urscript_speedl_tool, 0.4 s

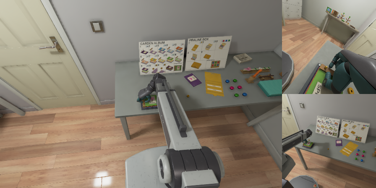R 23 829 498, 6 98 -17, -99 4 -10, 0, tips 17 33 104, 18 62 105, 7 33 71, -8 28 66, -18 31 58. Base. Camera 864, 0 82 57, 100 0 0

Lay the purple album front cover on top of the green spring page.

speedl(in_tool([0.000, 0.000, 0.000, 0.00, 0.00, 0.00]), a=5)
rq_move(239)
set_thumb([0.000, -0.004, 0.000])
set_index([-0.001, 0.005, 0.000])
set_middle([-0.001, 0.006, 0.027])
set_ring([-0.003, 0.004, 0.015])
set_little([-0.001, 0.002, 0.020])
set_base([0.000, 0.000, 0.000])
